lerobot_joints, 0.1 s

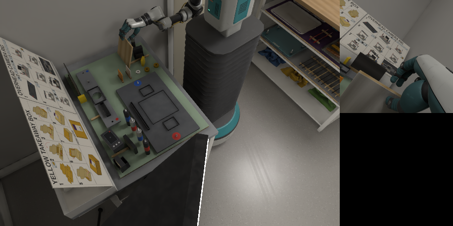R joints -19 22 132 -19 -31 38, 440 -290 961, 72 -5 -69, 69 -6 72, 26, tips 15 26 125, 23 67 125, 6 67 125, -10 40 66, -22 39 60. Torso joints 328. Base. Camera 895 738 1948, -31 -42 -85, -80 60 -1
{"j1.pos": -18.9, "j2.pos": 21.5, "j3.pos": 131.8, "j4.pos": -19.0, "j5.pos": -31.1, "j6.pos": 38.3, "grip.pos": 27, "thumb_x.pos": 15.3, "thumb_y.pos": 26.0, "thumb_z.pos": 124.8, "index_x.pos": 23.3, "index_y.pos": 67.4, "index_z.pos": 125.0, "middle_x.pos": 6.4, "middle_y.pos": 67.2, "middle_z.pos": 125.0, "ring_x.pos": -9.7, "ring_y.pos": 40.5, "ring_z.pos": 66.4, "little_x.pos": -21.6, "little_y.pos": 39.2, "little_z.pos": 59.7, "t1.pos": 327.7, "forward.pos": 0.0, "left.pos": 0.0, "turn_left.pos": 0.0}

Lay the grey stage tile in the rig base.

{"j1.pos": -16.3, "j2.pos": 21.0, "j3.pos": 133.2, "j4.pos": -13.5, "j5.pos": -36.0, "j6.pos": 32.7, "grip.pos": 27, "thumb_x.pos": 15.4, "thumb_y.pos": 26.1, "thumb_z.pos": 124.8, "index_x.pos": 23.2, "index_y.pos": 66.7, "index_z.pos": 125.0, "middle_x.pos": 6.3, "middle_y.pos": 66.8, "middle_z.pos": 124.9, "ring_x.pos": -9.7, "ring_y.pos": 40.5, "ring_z.pos": 66.5, "little_x.pos": -21.4, "little_y.pos": 39.6, "little_z.pos": 59.0, "t1.pos": 327.7, "forward.pos": -0.1, "left.pos": 0.0, "turn_left.pos": 0.0}
